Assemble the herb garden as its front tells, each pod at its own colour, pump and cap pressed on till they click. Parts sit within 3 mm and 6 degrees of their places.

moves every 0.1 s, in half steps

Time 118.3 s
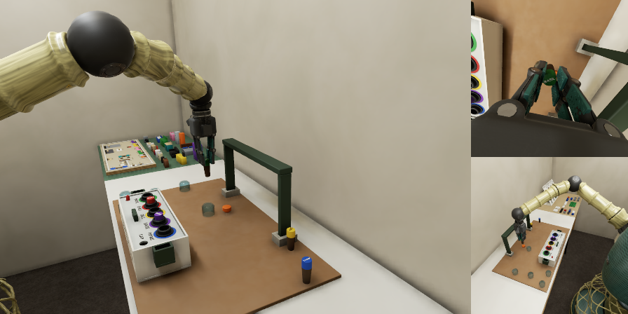C517 R469579510502600500591498541021e438487400

R407494457e489468448
R404494459500500500500e488470452
R405494455e488472454
R405494455e488474458
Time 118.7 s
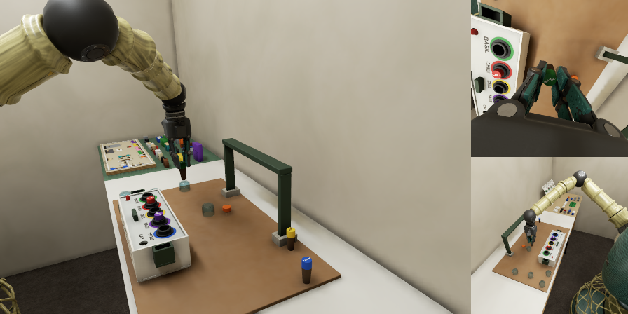C517 R449578501503600501591497541021e435480389

R407494457e487474462
R407496457e486474466
R412500459e487480469
R423504465e491484476
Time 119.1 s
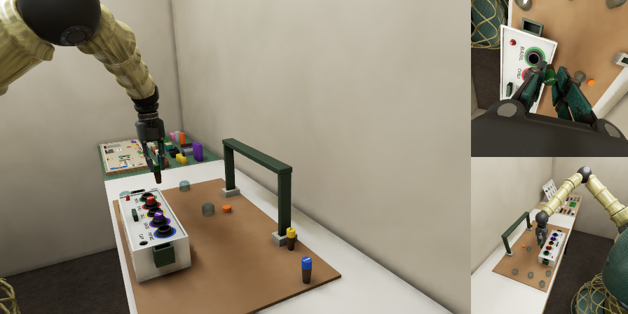C517 R430577492503600501591497540021e432474381

R449518477e499496491
R474528489e504506501
R490524497
hold
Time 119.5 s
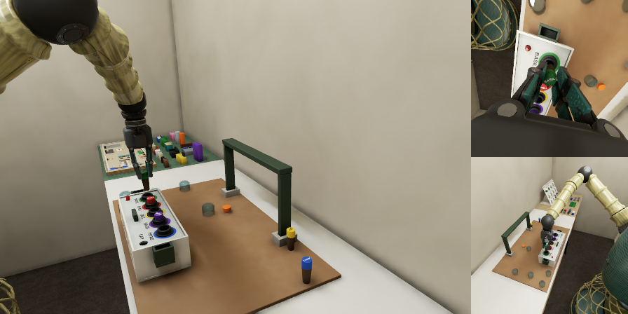C517 R423581489502600500591498541021e432474380

R498500499
hold
R500502500
R502514501
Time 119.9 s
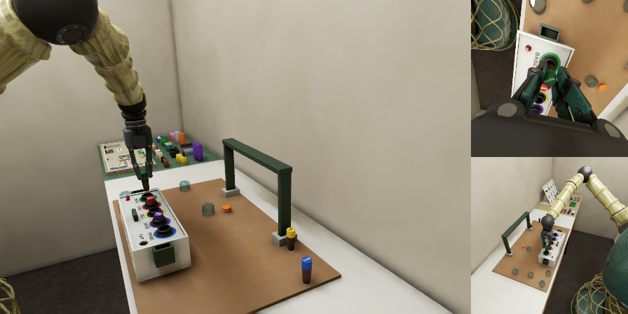C517 R422581489502600500591498540021e432475380

R501528498499500502500
R501538498
R500544500
R499542502e511520512
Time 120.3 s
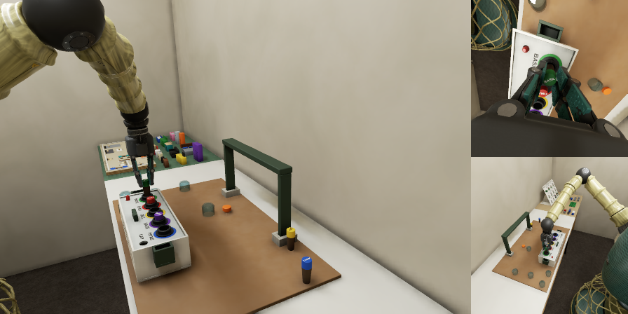C517 R423589488501600500591499540021e434477382

R498534499e510520509
R498528499e508516509
R500524500e506510508
R499518502e504508508
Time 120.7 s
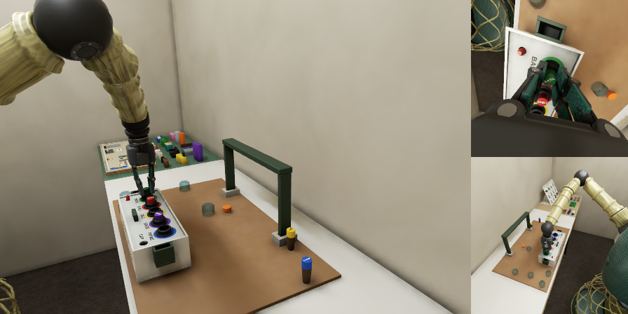C517 R423596488501600500591499540021e436481384

R499512502e503506505
Re502504501
R500502500500500500512
hold
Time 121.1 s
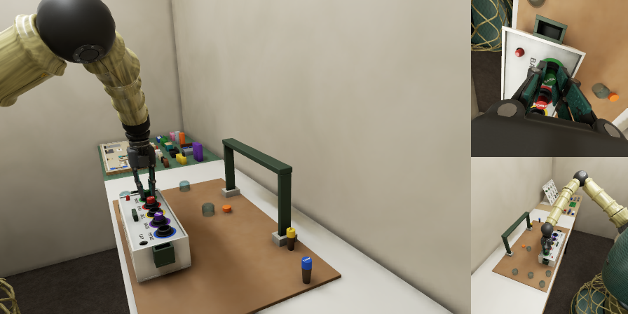C517 R423597488501600500591499540021e436482385

hold
hold
hold
hold
